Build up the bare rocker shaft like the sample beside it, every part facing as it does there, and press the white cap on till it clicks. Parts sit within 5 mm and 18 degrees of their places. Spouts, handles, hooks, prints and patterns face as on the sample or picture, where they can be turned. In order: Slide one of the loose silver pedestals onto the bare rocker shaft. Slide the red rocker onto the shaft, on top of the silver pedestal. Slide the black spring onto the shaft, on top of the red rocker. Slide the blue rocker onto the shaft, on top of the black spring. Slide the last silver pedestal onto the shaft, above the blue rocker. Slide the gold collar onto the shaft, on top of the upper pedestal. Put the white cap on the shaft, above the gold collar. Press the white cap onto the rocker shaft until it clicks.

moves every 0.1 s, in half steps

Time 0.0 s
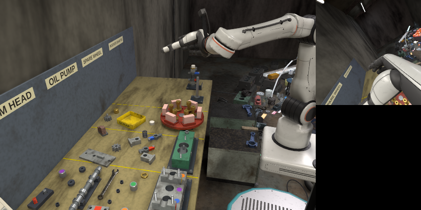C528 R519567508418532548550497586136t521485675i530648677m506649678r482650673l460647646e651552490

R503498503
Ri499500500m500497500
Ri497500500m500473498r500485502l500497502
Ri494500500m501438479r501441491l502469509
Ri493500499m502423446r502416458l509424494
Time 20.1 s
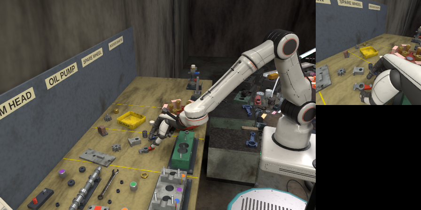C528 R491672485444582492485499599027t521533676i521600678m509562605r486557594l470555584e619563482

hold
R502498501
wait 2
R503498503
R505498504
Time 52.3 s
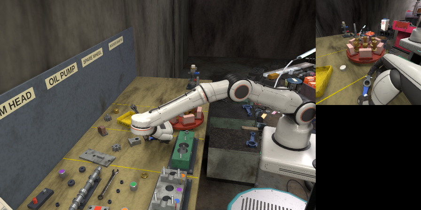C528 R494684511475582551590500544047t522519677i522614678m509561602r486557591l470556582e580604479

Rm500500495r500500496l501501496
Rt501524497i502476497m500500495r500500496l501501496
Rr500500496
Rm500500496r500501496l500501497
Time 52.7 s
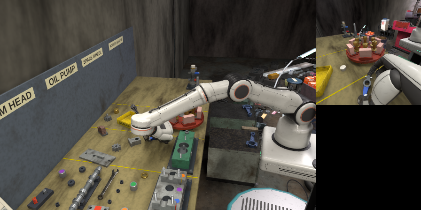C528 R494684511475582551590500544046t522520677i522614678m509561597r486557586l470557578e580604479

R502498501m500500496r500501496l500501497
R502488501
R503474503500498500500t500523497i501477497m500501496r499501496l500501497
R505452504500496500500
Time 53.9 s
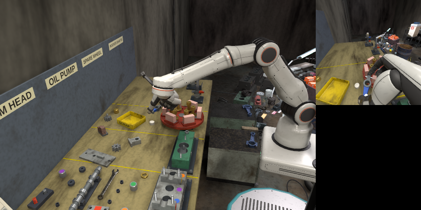C528 R497648527456583535563501578048t521520676i521614678m509564589r485561579l469559572e605571487

R517430567502464501500
R520432569501464498500
R522434573500464500500
R523438575502464501500
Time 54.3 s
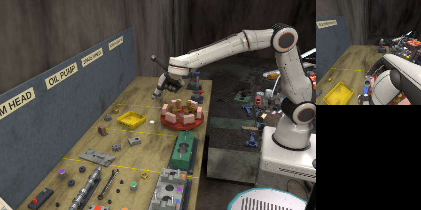C528 R500634541448583521539501592048t521520676i521614678m509564589r485561579l468559572e623560494

R526442577502464501500
R526446580502464501500
R529450583500464500500
R534456584500464500500
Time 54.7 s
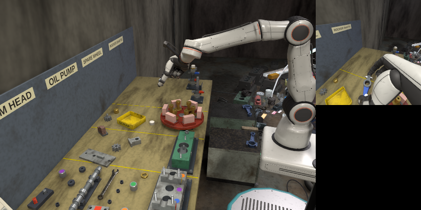C528 R506623557444583506511501599048t521520676i521614678m509564589r485561579l468559572e640554498

R535460582502466501500
R535466579502468501500
R535472577502470501500
R533478570502472501500
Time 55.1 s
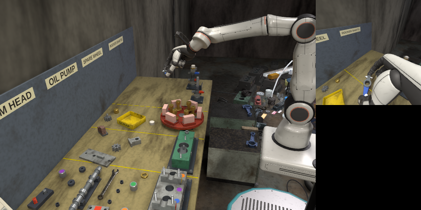C528 R513618573444583492487501599048t521520676i521614678m509564589r485561579l468559572e649553499

R532484564502476501500
R530488560502478501500
R531492556502478501500
R533494554500478500500t503520498
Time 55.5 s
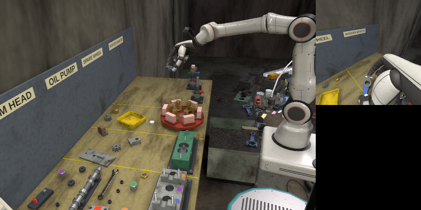C528 R519616585447583482469501595048t521520676i521614678m509564589r485561579l468559572e649553502

R533496554500478500500
R536502554500476500500
R540506558502472501500
R545508562502470501500
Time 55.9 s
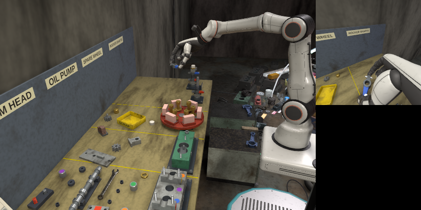C528 R528617597451583472451501587048t523520677i521614678m509564589r485561579l468559572e647554509

R549512566500468500500
R555518568500464500500
R556526566499464502500
R558530565499464502500
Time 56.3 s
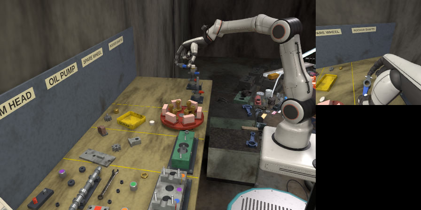C528 R539621611460582459430501571048t523520677i521614678m509564589r485561579l468559572e642559523

R560536562500462500500
R560540559500462500500
R560544556500464500500
R558544549500464500500
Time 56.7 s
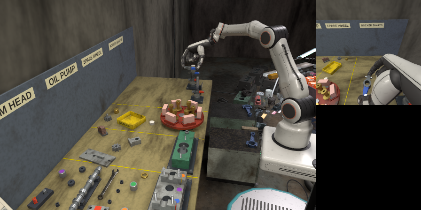C528 R553630623473582450413500549048t523520677i521614678m509564589r485561579l468559572e640570544

R552540541500468500500
R544536535498472499500
R533526523498480499500
R519514511498488499500
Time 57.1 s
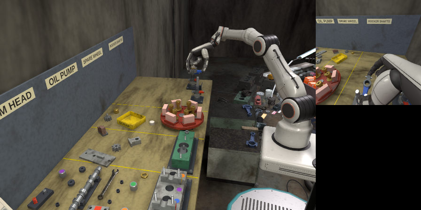C528 R562637630482582446405501532048t523520677i521614678m509564589r485561579l468559572e639583559

R509504502500494500500t500520497i501479497
hold
hold
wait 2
Rt501520498i502481498
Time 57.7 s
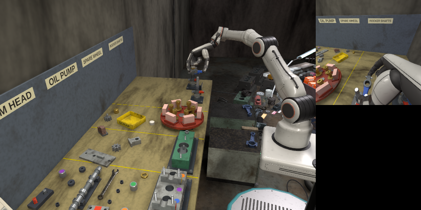C528 R563638630483582445405501530048t522520677i521614678m509564589r485561579l468559572e638586561

R503496497
hold
hold
Rt501519498
hold
hold
R501496496
R501496493
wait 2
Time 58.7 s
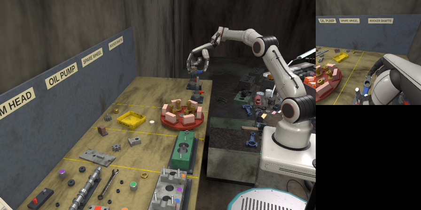C528 R563638630483582445405501530048t522520677i521614678m509564589r485561579l468559572e639585560

hold
R503498487
R505500473500498500500
R507498458502498501500
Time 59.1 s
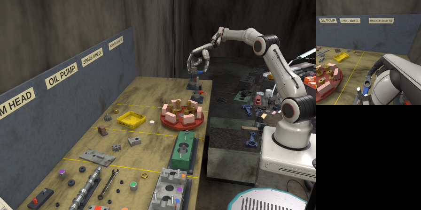C528 R563638627483582445405501530048t522520677i521614678m509564589r485561579l468559572e639583558

R509500455503498500500
R510504461
R505508475
R502510488
